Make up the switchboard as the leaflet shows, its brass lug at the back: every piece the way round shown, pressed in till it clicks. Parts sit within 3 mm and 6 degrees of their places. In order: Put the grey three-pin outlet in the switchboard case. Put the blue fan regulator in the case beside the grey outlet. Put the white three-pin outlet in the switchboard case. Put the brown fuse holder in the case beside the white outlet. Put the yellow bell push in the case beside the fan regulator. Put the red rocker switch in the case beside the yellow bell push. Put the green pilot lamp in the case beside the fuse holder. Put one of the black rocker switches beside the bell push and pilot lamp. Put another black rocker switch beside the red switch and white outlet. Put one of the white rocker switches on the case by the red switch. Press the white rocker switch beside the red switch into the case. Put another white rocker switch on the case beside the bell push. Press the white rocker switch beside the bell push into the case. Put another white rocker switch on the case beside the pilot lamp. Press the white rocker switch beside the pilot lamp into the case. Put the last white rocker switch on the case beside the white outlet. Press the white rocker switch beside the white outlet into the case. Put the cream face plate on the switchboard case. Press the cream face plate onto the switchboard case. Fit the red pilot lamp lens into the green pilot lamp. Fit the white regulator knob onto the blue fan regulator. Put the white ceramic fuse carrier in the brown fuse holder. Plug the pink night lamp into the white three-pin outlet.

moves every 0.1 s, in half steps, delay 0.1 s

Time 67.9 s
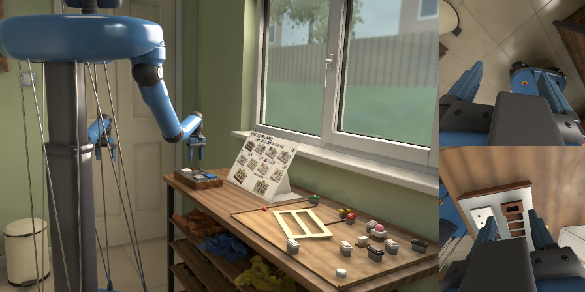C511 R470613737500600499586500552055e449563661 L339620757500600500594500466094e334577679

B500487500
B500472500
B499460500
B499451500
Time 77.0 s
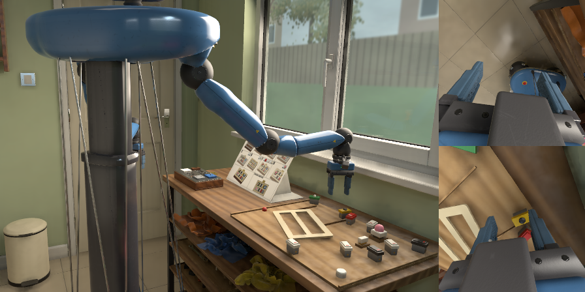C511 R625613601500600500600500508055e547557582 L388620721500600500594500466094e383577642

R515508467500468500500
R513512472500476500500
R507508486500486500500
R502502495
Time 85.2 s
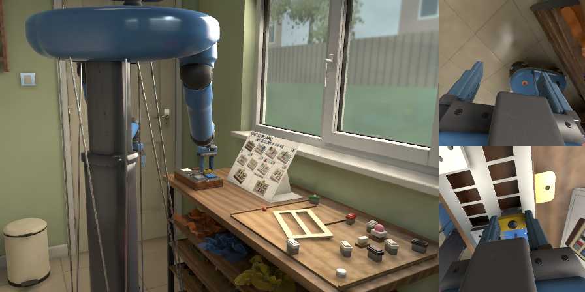C511 R486620710500600500586500551044e484559630 L388620721500600500594500466094e383577642

R501514497
R501518497
R501520497
R501520497
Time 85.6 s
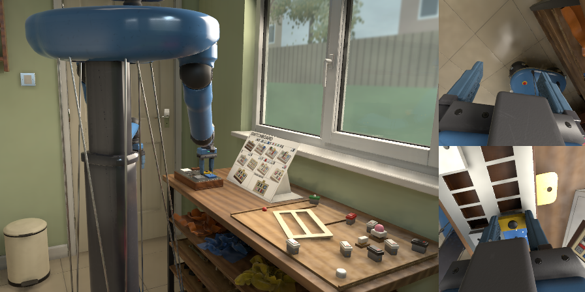C511 R486623710500600500586500551044e484559630 L388620721500600500594500466094e383577642

R501524497
R501522497
hold
R501512497
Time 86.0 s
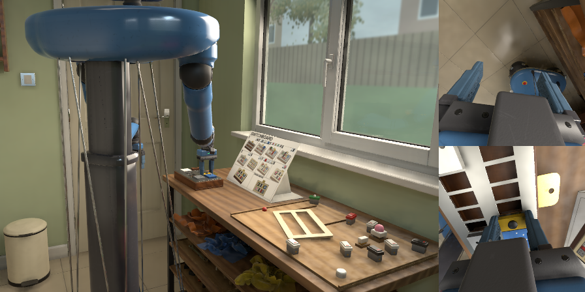C511 R486625710500600500586500551044e484558631 L388620721500600500594500466094e383577642

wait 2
R501506497
R501500497
R501498497
R501496497
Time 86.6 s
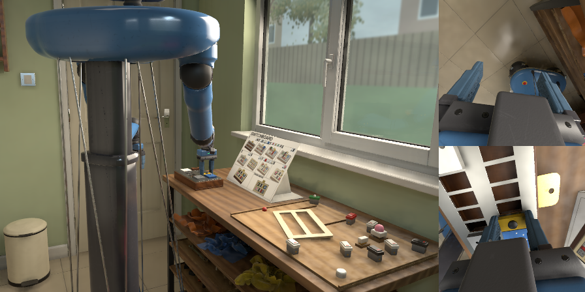C511 R486625710500600500586500551044e484559631 L388621721500600500594500466094e383577642

hold
hold
R501496497500500500514
R501496497500500500511
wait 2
R500496500
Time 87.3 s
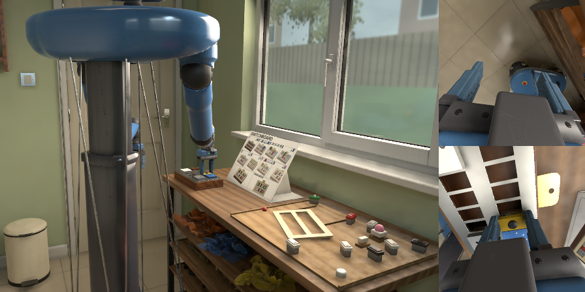C511 R486625710499600500586500551051e484559630 L388620721500600500594500466094e383577643

hold
R500486500
R503462497
R517450479502498499500
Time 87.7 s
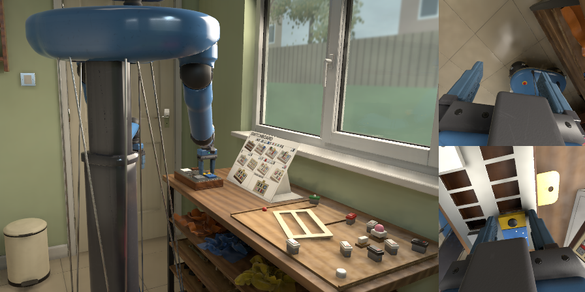C511 R487623710500600500586500551055e484559630 L388620721500600500594500466094e383577642

R536454453
R552468432502496499500
R563484421502496499500
R565494417502496499500
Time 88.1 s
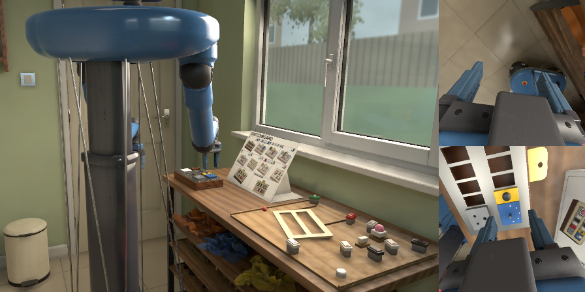C511 R494613701500600502585499553055e487567621 L388620721500600500594500466094e383577642

R569498416502494499500
R571500415504494498500
R572502416504494498500
R573502418503496497500
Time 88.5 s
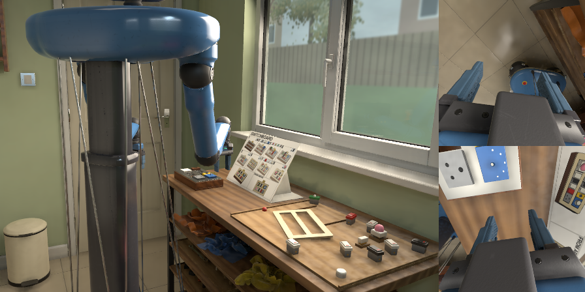C511 R509612683501600505583497556055e491577605 L388620721500600500594500466094e383577642

R574500417502496495500
R577500418502494495500
R577502418
R576502421500496496500
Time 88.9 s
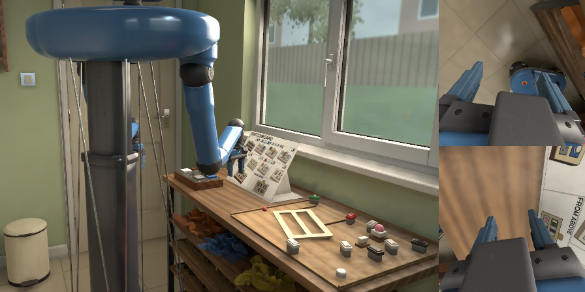C511 R525612665503600508581493559055e493582592 L388620721500600500594500466094e383577642

R579500422500494496500
R580500421500494496500
R580500421497496495500
R581500423496496495500
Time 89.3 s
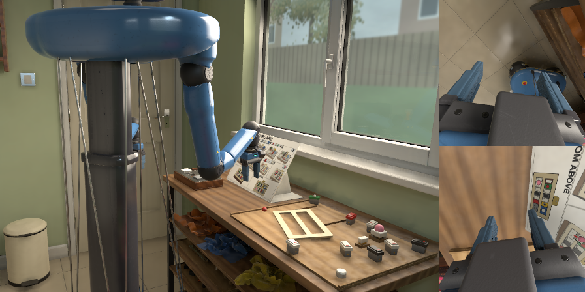C511 R542613648505599509578491562055e495584583 L388620721500600500594500466094e383577642

R582502425496496495500
R583502427497496497500
R583500427495494498500
R583498427495494498500
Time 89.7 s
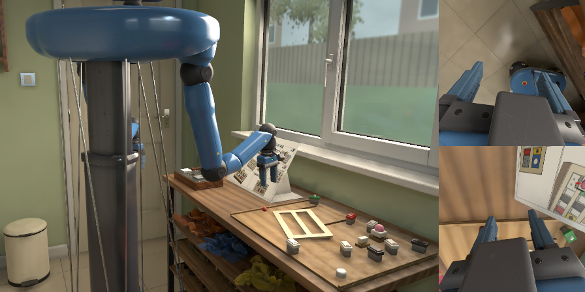C511 R560613631507599507576490565055e499584579 L388620721500600500594500466094e383577642

R586500428496496500500
R586500430494496501500
R586500430494496501500
R587500431496496502500
